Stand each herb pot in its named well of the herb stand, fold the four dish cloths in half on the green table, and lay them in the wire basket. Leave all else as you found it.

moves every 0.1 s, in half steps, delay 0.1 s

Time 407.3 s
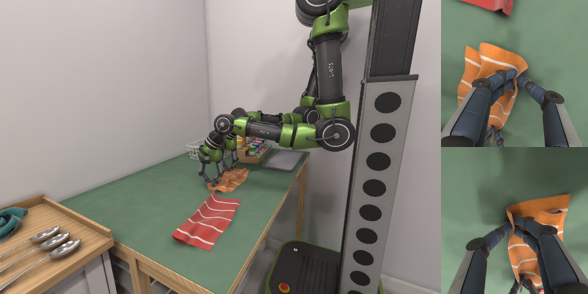C514 R507581473505600498590494458000t500489647i512506648m488504647e601528495 L489581434505600499402505517000t500511646i512496647m488493647e585529403

Rt500521489i500485492m500484492 Lt500481491
Rt500520490
L503502500
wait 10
R501494502 L500494500
R501484502 L501484502
R500472503 L500472503500498500500
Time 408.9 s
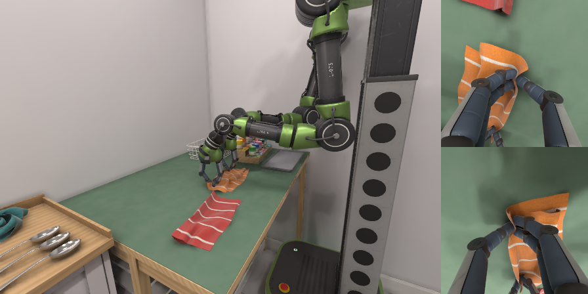C514 R507580473505600498590494458000t500492646i512505647m488504647e601528495 L489581434505600499402505517000t500510646i512496647m488494647e585529402

R500464503 L498462504
R498460504 L495458503
R495458506 L492456506
R487452509 L487452509498498501500
R479444515 L479444515
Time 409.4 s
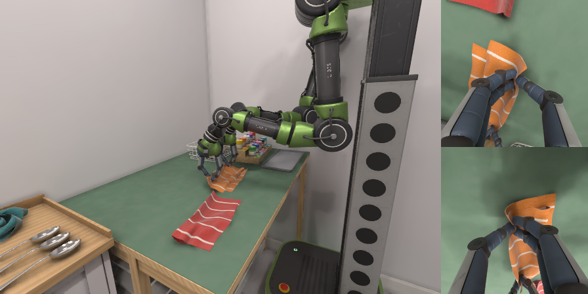C514 R506574474505600498590494457000t500492646i512505647m488504647e601527495 L488574434505600500401505516000t500510646i512496647m488494647e583530403

R472434520 L472436520
R467430523 L466428524500498500500
R464426525 L464426525
R464426525 L463424524500498500500
R464424525501502502500 L463424524500498500500
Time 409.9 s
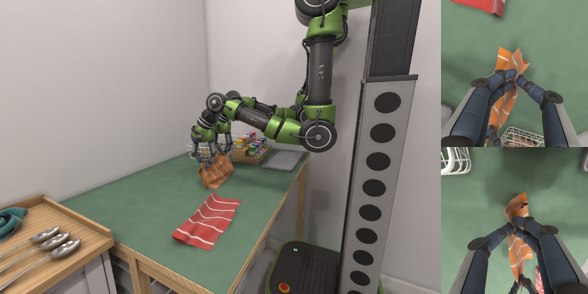C514 R500561478505600498590494457000t500492646i512505647m488504647e594525495 L482561439505600499401505515000t500510646i512495647m488494647e573531406

R464424525 L463424524500496500500
R464424525 L464424525
R464424525 L464424525
R464424525 L464424525498498501500
R465426527 L464424525
